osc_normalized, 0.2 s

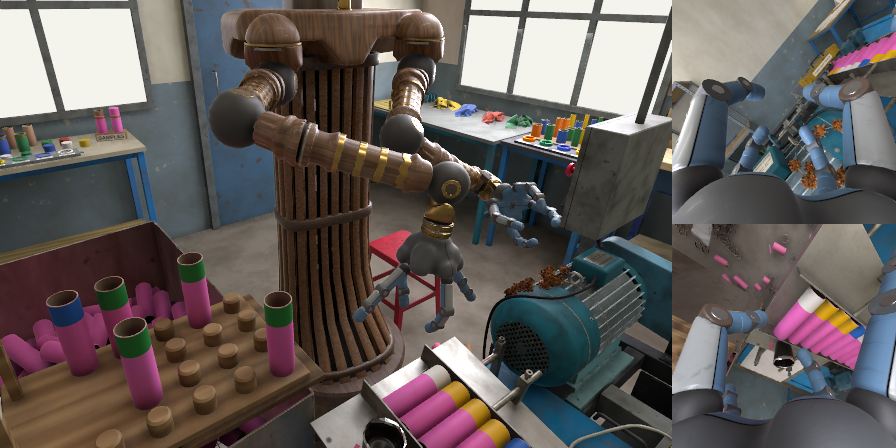R 732 -178 1011, 3 -15 -99, 100 0 3, 70, tips 0 -45 179, 145 0 158, -1 45 179, -144 0 159. L 645 245 1086, 97 -26 0, -26 -97 0, 79, tips 0 50 179, 49 0 179, 0 -49 179, -49 0 179. Base. Camera 1321 -666 1598, -80 40 -45, 44 90 1

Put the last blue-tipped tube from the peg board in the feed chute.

[-0.046, -0.129, 0.264, 0.057, 0.006, -0.128, 0.29, 0.000, 0.000, 0.000, 0.000, 0.000, 0.000, 0.000, 0.000, 0.000, 0.000, 0.000, 0.000, 0.000, 0.000, 0.000, 0.000, 0.000, 0.000, 0.19, 0.000, 0.000, 0.000, 0.000, 0.000, 0.000, 0.000, 0.000, 0.000, 0.000, 0.000, 0.000, 0.000, 0.000, 0.000]
